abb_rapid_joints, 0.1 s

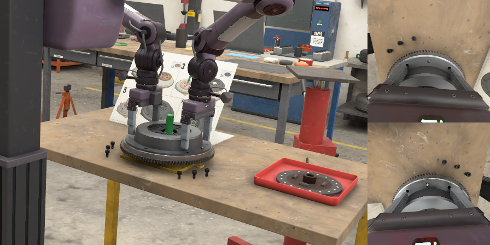R joints 89 43 -121 106 -59 -10 61, 409 -193 877, 1 0 -100, -100 0 -1, 110. L joints 85 8 -115 90 -64 -5 82, 409 -6 877, 0 0 -100, 100 0 0, 110. Torso joints 824. Base. Camera -868 -918 1296, 83 50 -24, 53 -84 9
T_ROB_R: MoveAbsJ [88.7,42.5,-121.5,106.3,-58.6,-10.2,61.3], vmax, fine, tool0;
T_ROB_R: g_MoveTo 110.0;
T_ROB_L: MoveAbsJ [84.5,8.0,-115.1,89.6,-63.8,-5.3,81.6], vmax, fine, tool0;
T_ROB_L: g_MoveTo 110.0;
Set_torso [823.8];
Set_base [0.0,0.0,0.0];

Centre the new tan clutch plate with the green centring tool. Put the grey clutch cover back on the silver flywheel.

T_ROB_R: MoveAbsJ [88.4,42.6,-121.1,106.3,-57.3,-9.7,60.6], vmax, fine, tool0;
T_ROB_L: MoveAbsJ [84.3,8.0,-114.8,89.9,-62.6,-5.8,81.8], vmax, fine, tool0;
Set_torso [822.5];
